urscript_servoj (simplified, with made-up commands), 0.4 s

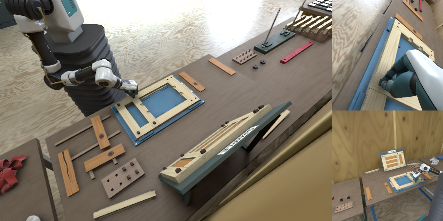R joints -8 13 120 33 -79 -33, 368 -205 872, 2 -1 -100, 75 66 1, 0, tips 14 42 124, 17 52 126, 6 44 66, -10 42 59, -22 41 53. Torso joints 437. Base. Camera 718 -814 1560, -16 60 -79, 98 18 -6
servoj([-0.1481, 0.2206, 2.0934, 0.5797, -1.3714, -0.5781])
rq_move(255)
set_thumb([0.014, 0.042, 0.124])
set_index([0.017, 0.052, 0.126])
set_middle([0.006, 0.044, 0.066])
set_ring([-0.010, 0.042, 0.059])
set_little([-0.022, 0.041, 0.053])
set_torso([0.437])
set_base([0.000, 0.000, 0.0000])

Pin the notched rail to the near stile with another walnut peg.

servoj([-0.1545, 0.2678, 2.1441, 0.5949, -1.3825, -0.5044])
set_thumb([0.015, 0.035, 0.124])
set_index([0.015, 0.059, 0.126])
set_middle([0.006, 0.043, 0.072])
set_ring([-0.010, 0.039, 0.062])
set_little([-0.021, 0.039, 0.057])
set_base([0.000, 0.000, 0.0001])
